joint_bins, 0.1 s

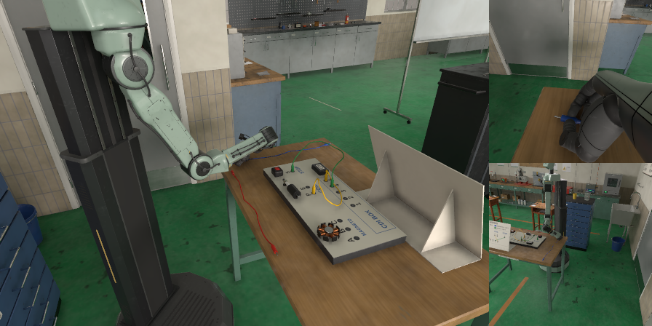R joints -62 18 80 48 -99 -41, 136 479 -2, -46 -28 -84, -52 85 0, 0, tips 23 42 129, 25 66 131, 8 52 85, -14 48 75. Torso joints 680. Base. Camera 758 -650 700, -40 78 -48, 90 43 -5

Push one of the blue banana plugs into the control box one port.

128 128 128 128 128 128 1 128 128 128 128 128 128 128 128 128 128 128 127 128 128 128 128
